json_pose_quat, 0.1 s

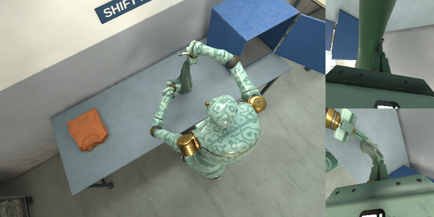R 545 -82 502, 35 1 -94, 92 -21 34, 3. L 563 -5 300, 53 -74 -41, 81 59 -1, 3. Base. Camera -120 364 1547, 39 -10 -92, -48 -87 -11
{"right": {"position": [0.545, -0.082, 0.502], "rotation": [0.106, 0.766, 0.619, 0.140], "gripper": 0.003}, "left": {"position": [0.563, -0.005, 0.300], "rotation": [0.481, 0.380, 0.750, -0.248], "gripper": 0.003}, "base": [0.000, 0.000, 0.000]}

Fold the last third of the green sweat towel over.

{"right": {"position": [0.541, -0.083, 0.498], "rotation": [0.112, 0.762, 0.623, 0.137], "gripper": 0.000}, "left": {"position": [0.559, 0.005, 0.303], "rotation": [0.471, 0.399, 0.753, -0.230], "gripper": 0.000}}
